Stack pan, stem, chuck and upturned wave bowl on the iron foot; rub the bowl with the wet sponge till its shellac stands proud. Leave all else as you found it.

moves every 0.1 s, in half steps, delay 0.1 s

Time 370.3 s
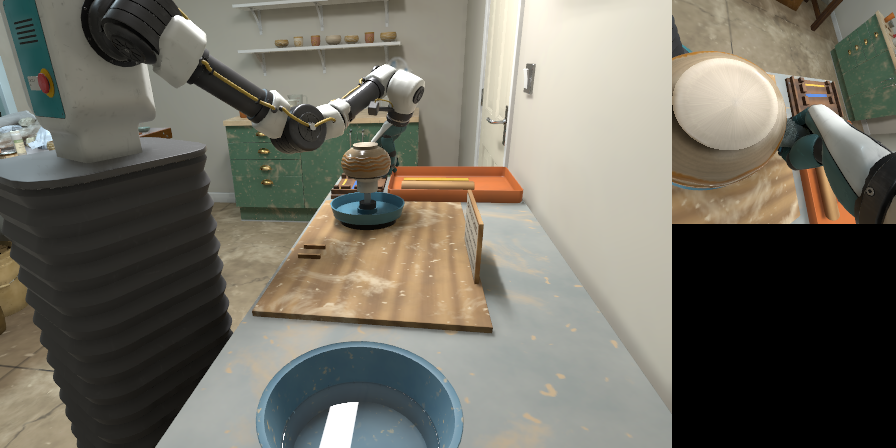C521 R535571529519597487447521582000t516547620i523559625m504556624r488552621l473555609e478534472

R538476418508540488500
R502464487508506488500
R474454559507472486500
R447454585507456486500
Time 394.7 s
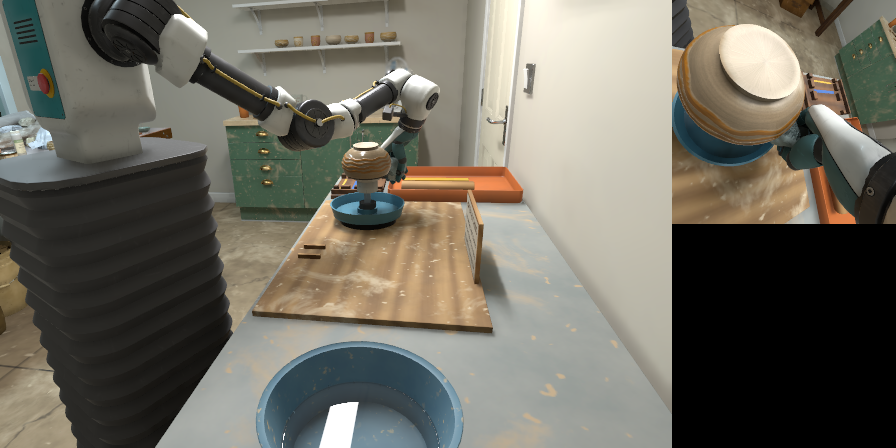C521 R537574524516598487437520575000t516547620i523559625m504557624r488553621l473555609e480530473

R427482568503456495500
R440478541506468495500
R505480496508500493500
R557482459509528492500
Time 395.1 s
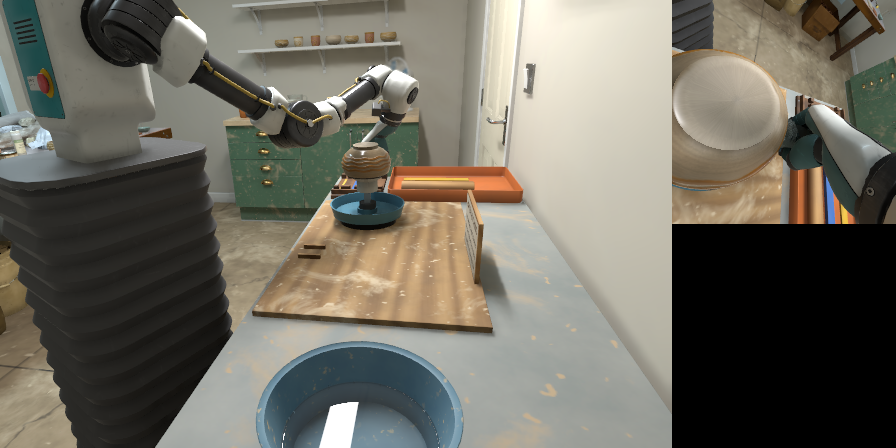C521 R528571535523597494423521560000t515547620i523559625m504557624r488553621l473555609e475531480

R571480432511544491500
R543474445511532491500
R492462509511496491500
R450456559512468490500
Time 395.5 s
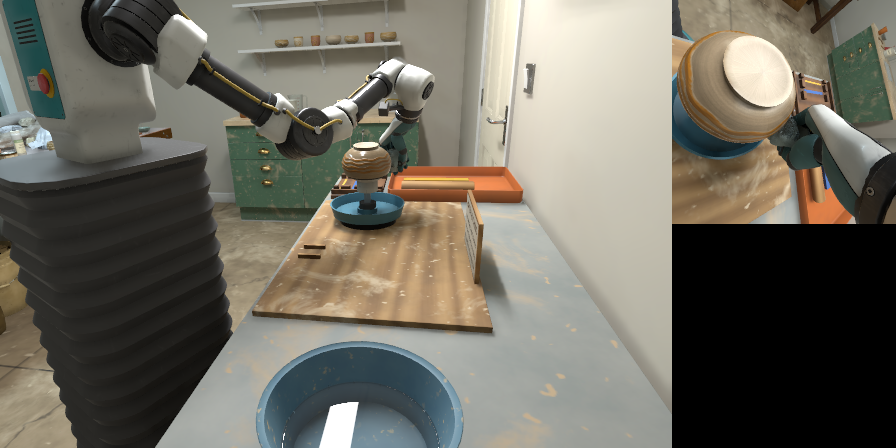C521 R537566527527596497436520574000t516547620i523559625m504557624r488553621l473555609e479534470

R423454564514458488500
R426466534511466491500
R452482509505480496500
R480492498502494499500
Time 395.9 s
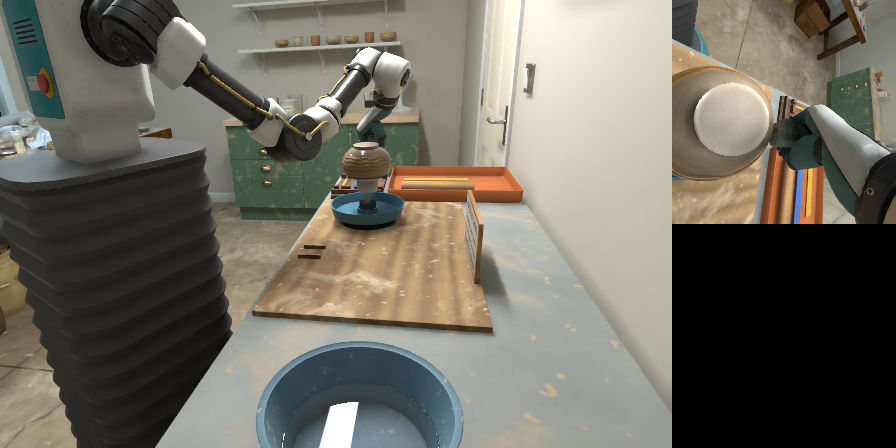C521 R524560537533594512422520559000t515547620i523559625m504557624r488553621l473555609e473538473

hold
hold
hold
hold
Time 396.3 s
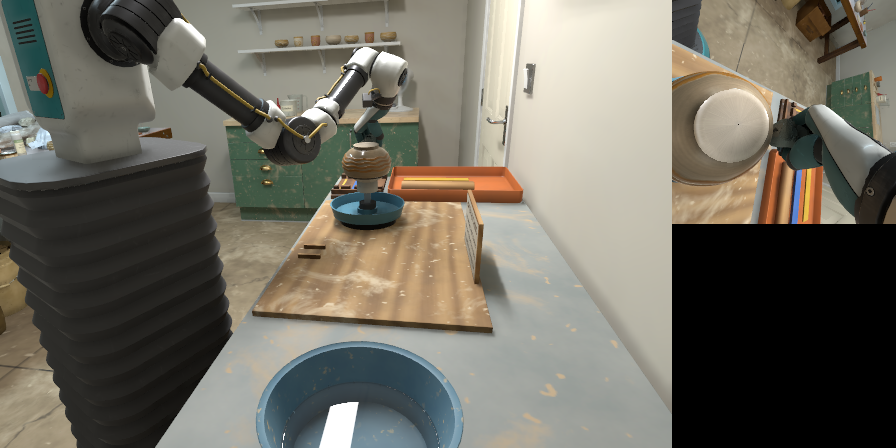C521 R524560536533594512422520559000t515547620i523559625m504557624r488553621l473555609e473538473

hold
hold
R532488470505528496500
R564478443509556492500
